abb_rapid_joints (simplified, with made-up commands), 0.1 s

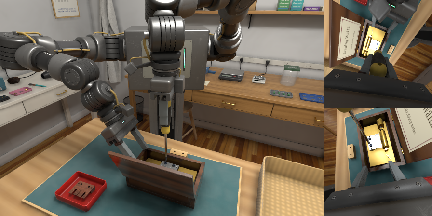R joints 102 36 -106 116 -43 -3 101, 524 -88 82, 22 54 -81, 93 -37 0, 60. L joints 127 -7 -117 74 -70 44 66, 541 -5 219, 0 1 -100, -97 23 0, 32. Torso joints 680. Camera 1002 -7 488, -88 -2 -47, -1 100 -1
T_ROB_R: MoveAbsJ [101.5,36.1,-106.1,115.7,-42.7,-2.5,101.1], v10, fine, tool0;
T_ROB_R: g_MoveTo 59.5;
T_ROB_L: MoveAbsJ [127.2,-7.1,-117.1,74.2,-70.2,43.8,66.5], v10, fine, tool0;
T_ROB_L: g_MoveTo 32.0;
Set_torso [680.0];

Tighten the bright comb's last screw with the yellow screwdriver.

T_ROB_R: MoveAbsJ [101.3,35.9,-106.3,115.5,-42.7,-2.5,101.0], v20, fine, tool0;
T_ROB_R: g_MoveTo 59.7;
T_ROB_L: MoveAbsJ [126.8,-7.1,-116.4,73.7,-71.0,43.5,96.2], v30, fine, tool0;
T_ROB_L: g_MoveTo 0.4;
